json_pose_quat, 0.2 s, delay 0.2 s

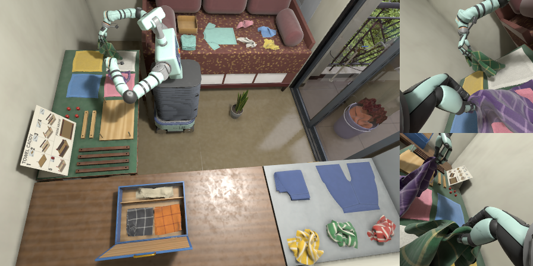R 573 -192 225, 13 16 -98, 61 76 20, 0, tips 13 30 106, 18 42 105, 3 42 106. L 496 94 236, 12 -17 -98, -55 81 -20, 0, tips 11 -30 105, 14 -42 105, 2 -40 106. Base. Camera 25 1368 1580, -12 -45 -89, -99 8 9
{"right": {"position": [0.573, -0.192, 0.225], "rotation": [0.036, 0.331, 0.938, 0.096], "gripper": 0.000, "thumb": [0.013, 0.030, 0.106], "index": [0.018, 0.042, 0.105], "middle": [0.003, 0.042, 0.106]}, "left": {"position": [0.496, 0.094, 0.236], "rotation": [0.031, -0.293, 0.951, -0.097], "gripper": 0.000, "thumb": [0.011, -0.030, 0.105], "index": [0.014, -0.042, 0.105], "middle": [0.002, -0.040, 0.106]}, "base": [0.000, 0.000, 0.000]}

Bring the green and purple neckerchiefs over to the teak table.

{"right": {"position": [0.572, -0.192, 0.231], "rotation": [0.035, 0.340, 0.935, 0.100], "thumb": [0.015, 0.053, 0.097], "index": [0.016, 0.028, 0.099], "middle": [0.004, 0.033, 0.102]}, "left": {"position": [0.495, 0.094, 0.242], "rotation": [0.030, -0.297, 0.949, -0.097], "thumb": [0.015, -0.052, 0.097], "index": [0.016, -0.031, 0.101], "middle": [0.004, -0.032, 0.102]}}
